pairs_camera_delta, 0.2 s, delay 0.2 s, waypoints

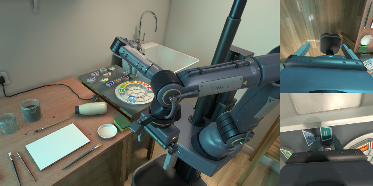R -57 -163 1476, -10 83 55, 70 45 -55, 44. L 41 173 550, -10 83 55, -60 -49 63, 110. Base. Camera 720, 10 -83 -55

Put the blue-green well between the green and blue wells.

R: position x=+0 y=+2 z=+1 | L: position x=+0 y=+0 z=+0 rotation rx=+0.0 ry=+0.0 rz=+0.1 | base forward=+0 left=+0 turn_left=+0.1
